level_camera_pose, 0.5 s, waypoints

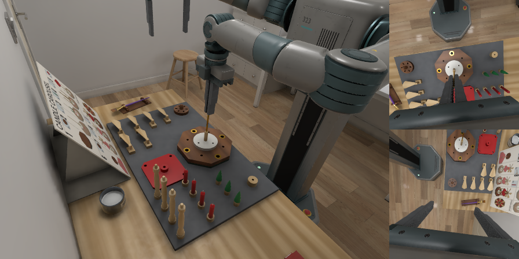R -83 278 952, 0 100 0, -88 0 -47, 128. L 75 438 662, 0 100 0, 53 0 -85, 5. Base. Camera 622, 4 62 78, 100 -6 0
R479569488500600500412500453128 L519610416500600500553500415005 B500500500

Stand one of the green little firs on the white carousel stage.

L519610416500600500552500415030
